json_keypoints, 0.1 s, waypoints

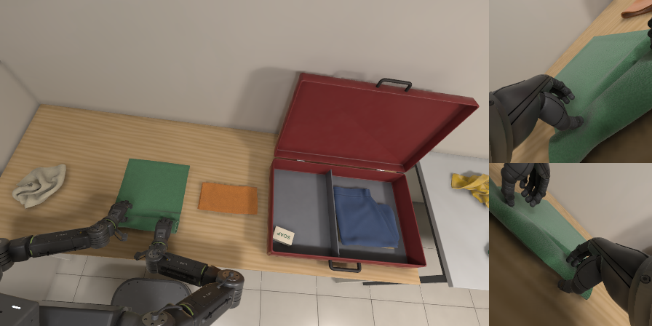R 410 -89 800, 30 3 -95, 95 9 30, 35, tips 12 16 104, 18 64 105, 4 63 105, -11 64 102, -23 65 92. L 460 70 813, 21 -2 -98, -97 10 -21, 35, tips 13 -16 104, 18 -63 105, 3 -64 105, -11 -63 102, -23 -66 92. Base. Camera 181 -328 1965, 45 -7 -89, 7 -99 12
{"right": {"points": [374.4, -93.0, 914.7, 383.8, -91.8, 792.0, 436.3, -86.9, 808.5], "thumb": [12.1, 15.6, 104.4], "index": [17.9, 63.6, 105.5], "middle": [3.5, 63.3, 105.0], "ring": [-10.6, 64.1, 102.2], "little": [-23.4, 65.3, 92.1]}, "left": {"points": [435.0, 72.8, 930.8, 433.4, 72.7, 807.7, 487.0, 67.3, 819.3], "thumb": [12.9, -15.9, 104.5], "index": [17.7, -63.4, 105.0], "middle": [3.0, -63.7, 105.2], "ring": [-10.8, -63.3, 102.4], "little": [-23.4, -65.6, 92.1]}, "base": [0.0, 0.0, 0.000]}

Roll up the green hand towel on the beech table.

{"right": {"points": [373.0, -92.8, 914.8, 383.6, -91.5, 792.1, 435.9, -86.7, 809.1], "thumb": [12.4, 16.1, 104.4], "index": [17.8, 62.7, 105.4], "middle": [3.6, 62.8, 105.0], "ring": [-10.5, 64.2, 102.2], "little": [-23.4, 64.6, 92.1]}, "left": {"points": [415.7, 70.9, 955.9, 413.0, 71.4, 832.7, 467.5, 65.8, 844.3], "thumb": [13.0, -16.1, 104.5], "index": [17.7, -62.8, 105.0], "middle": [3.0, -63.1, 105.1], "ring": [-10.8, -62.7, 102.3], "little": [-23.4, -64.9, 92.0]}, "base": [-0.3, 0.0, 0.000]}
